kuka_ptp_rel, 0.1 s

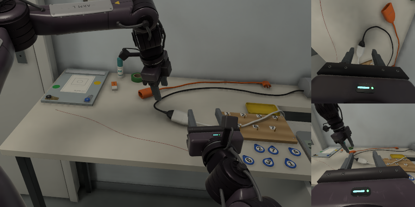R joints 68 30 -84 106 7 -22 66, 568 147 182, 61 79 -1, 79 -61 5, 58. L joints 123 50 -119 80 -74 9 58, 620 364 133, 34 5 -94, 82 47 32, 55. Torso joints 640. Camera 132 -149 549, 56 62 -55, 76 -65 4

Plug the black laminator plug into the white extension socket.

END
